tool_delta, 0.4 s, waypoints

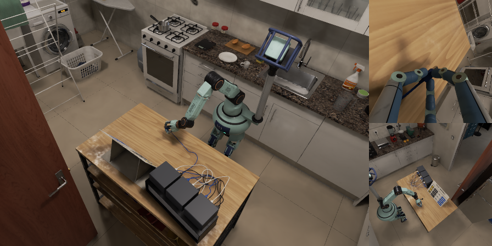R -43 1503 1378, -57 71 41, 24 -34 91, 13, tips 0 -15 146, 10 6 144, -15 8 146. Base. Camera 1574, 4 72 69, 100 -6 0

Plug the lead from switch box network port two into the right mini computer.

R515508483500499499487t500504498i500500500m502497499
